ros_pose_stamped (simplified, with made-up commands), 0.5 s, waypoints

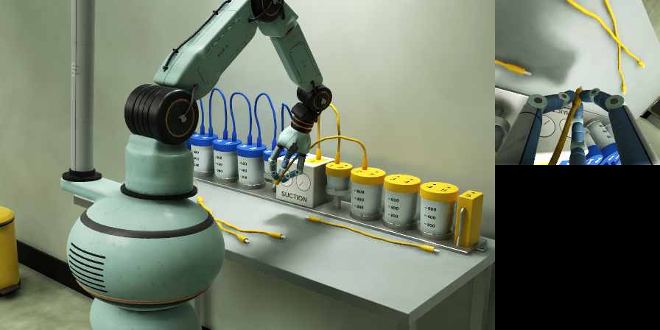R 487 70 122, -16 31 -94, -5 94 32, 8, tips 0 -12 145, 10 6 145, -10 7 145. Base. Camera -974 -1092 676, 72 64 -27, 66 -75 0
pose: {position: {x: 0.4874, y: 0.0698, z: 0.1222}, orientation: {x: 0.037, y: -0.983, z: -0.162, w: 0.074}}
gripper: {position: 0.0078}
thumb: {thumb_x: 0.0000, thumb_y: -0.0117, thumb_z: 0.1445}
index: {index_x: 0.0100, index_y: 0.0060, index_z: 0.1447}
middle: {middle_x: -0.0105, middle_y: 0.0066, middle_z: 0.1449}
base: {forward: 0.0000, left: 0.0000, turn_left: 0.000}

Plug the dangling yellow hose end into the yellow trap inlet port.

pose: {position: {x: 0.5254, y: 0.0295, z: 0.1822}, orientation: {x: -0.015, y: -0.997, z: -0.071, w: 0.004}}
gripper: {position: 0.0436}
thumb: {thumb_x: 0.0000, thumb_y: 0.0219, thumb_z: 0.1175}
index: {index_x: -0.0289, index_y: -0.0168, index_z: 0.1016}
middle: {middle_x: 0.0286, middle_y: -0.0174, middle_z: 0.1019}
